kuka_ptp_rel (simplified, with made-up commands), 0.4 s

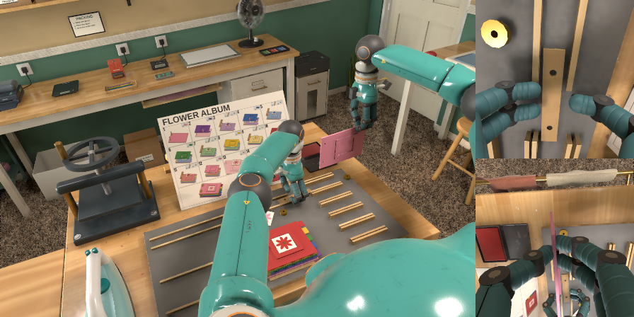R joints 101 67 -72 67 -82 100 24, 566 -351 1077, 1 0 -100, -100 2 -1, 0, tips 0 -8 145, 12 7 146, -12 7 146. L joints 104 1 -79 30 -87 84 52, 550 -109 902, 0 -1 -100, 100 4 0, 26, tips 0 22 129, 12 -21 130, -12 -21 130. Torso joints 469. Base. Camera -157 262 1638, 78 -23 -59, -35 -93 -10

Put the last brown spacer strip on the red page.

R: PTP_REL {A1 0.04, A2 -0.08, A3 -0.01, A4 -0.02, A5 -0.02, A6 0.03, A7 0.06}
L: PTP_REL {A1 0.40, A2 -2.69, A3 0.05, A4 -3.47, A5 0.10, A6 -0.13, A7 -0.78}
L: GRIP(26.9)
